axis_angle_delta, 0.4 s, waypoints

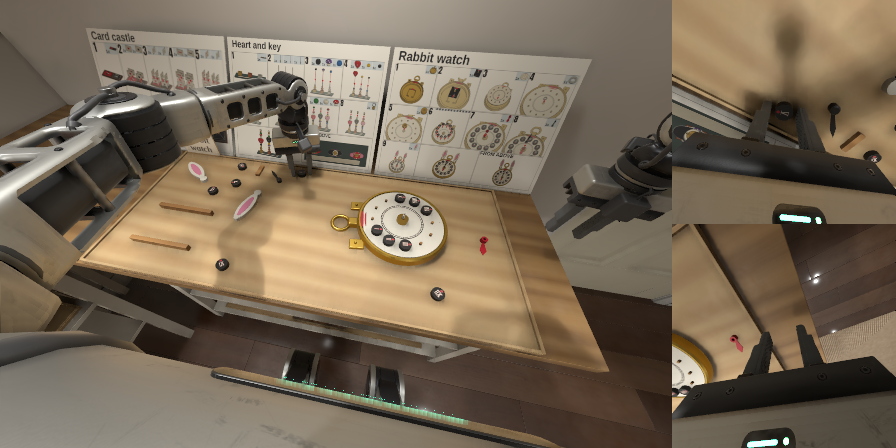R 438 -380 90, 0 0 -100, -20 -98 0, 35. L 587 195 24, 0 0 -100, -31 95 0, 35. Base. Head 10 53. Camera 113 13 439, 59 10 -80, 17 -98 0

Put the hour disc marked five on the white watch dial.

right position: 0.0 0.0 0.0
left position: 0.0 0.0 0.0; rotation: -0.15 -0.41 -0.90 0.9; gripper: 0.0
base: 0.0 0.0 0.0
head: -0.2 -0.1
